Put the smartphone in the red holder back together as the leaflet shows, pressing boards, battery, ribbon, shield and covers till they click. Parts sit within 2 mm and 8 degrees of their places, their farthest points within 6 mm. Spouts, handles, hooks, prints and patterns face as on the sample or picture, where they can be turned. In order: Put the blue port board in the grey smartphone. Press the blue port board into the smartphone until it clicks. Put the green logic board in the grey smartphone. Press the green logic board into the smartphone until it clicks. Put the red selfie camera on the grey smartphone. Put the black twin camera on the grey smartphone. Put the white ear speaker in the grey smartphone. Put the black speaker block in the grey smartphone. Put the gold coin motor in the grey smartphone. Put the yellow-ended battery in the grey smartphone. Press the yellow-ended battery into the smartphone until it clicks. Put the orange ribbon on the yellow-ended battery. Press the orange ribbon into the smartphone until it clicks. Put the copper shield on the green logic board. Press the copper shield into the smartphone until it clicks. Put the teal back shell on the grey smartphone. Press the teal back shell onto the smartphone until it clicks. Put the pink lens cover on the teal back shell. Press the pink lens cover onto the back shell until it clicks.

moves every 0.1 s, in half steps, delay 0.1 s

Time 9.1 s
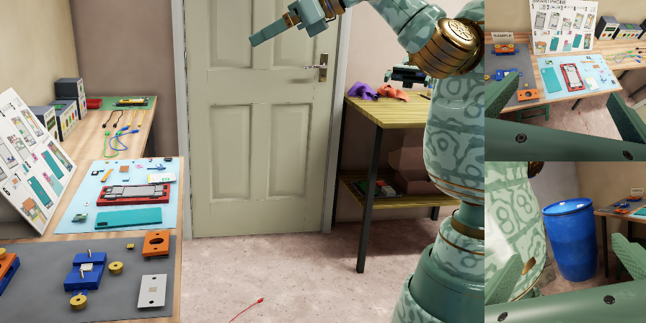C521 R635564592455507411411498545110e722582610 L513519465417549526529498596110e562477522

hold
B501501501
B502502503
B505504506
B507507510
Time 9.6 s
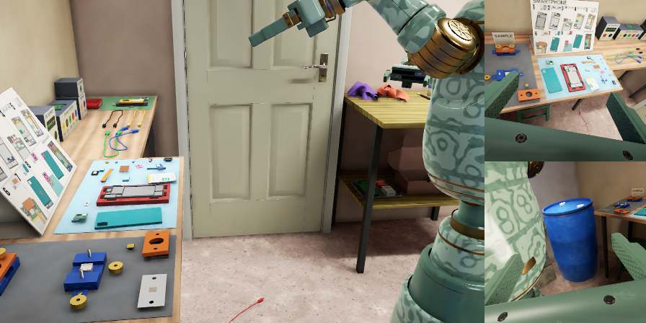C521 R633564592456507411410497544110e720582611 L513518464417549525528498596110e561477522

L498500500 B510510513
B512512516
B514514519
B516516522
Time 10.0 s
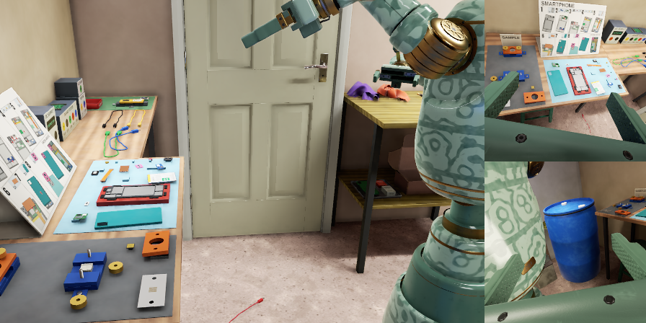C521 R625564591459507409409498541110e712582613 L509519459416549522524498597110e556477519

B519518525
B521520527
B522522530
B523524532
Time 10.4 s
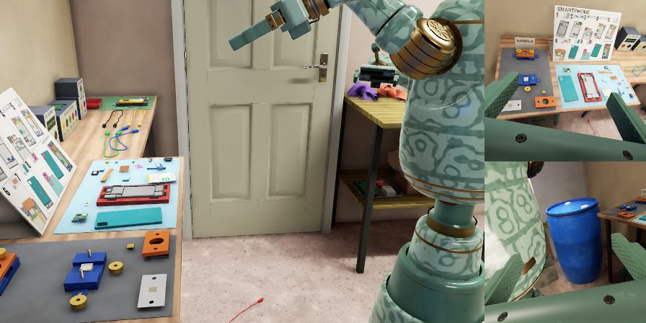C521 R608564590466506406406498534110e694582618 L502519449415549516517498599110e545477513

B525525535
R500498498 B527527537
B528528539
B529530540
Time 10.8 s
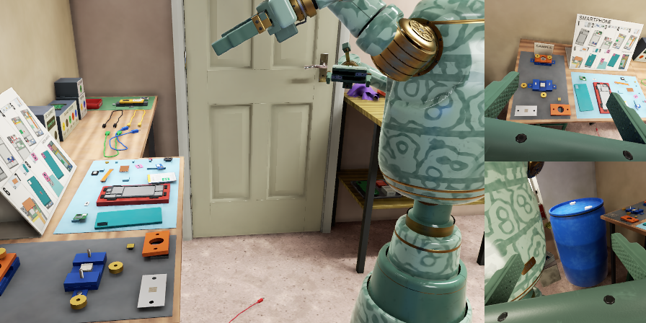C521 R585564585476506403403497524110e669582622 L495518434413549507507498600110e531477502

B530531541
B531531542
B532532543
B533533544
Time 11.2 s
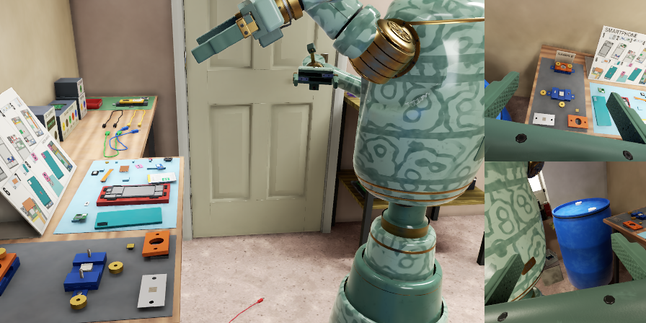C521 R558564576488507401401498511110e638582624 L487519416413549496494498600110e515477488

B533533545
B532533545
B532534545
B532533544
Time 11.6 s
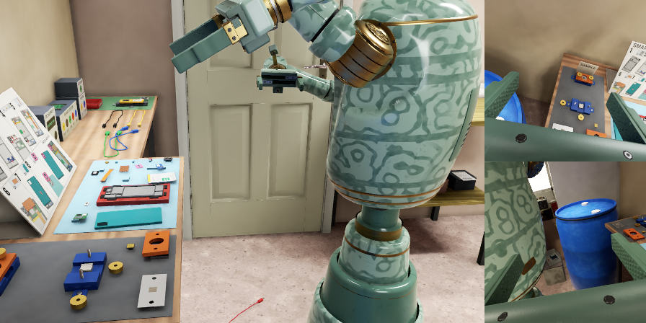C521 R531564564502506400400498498110e604582621 L482519395414549485481498598110e500477471

B532532544
B532532543
B531532542
B530531541
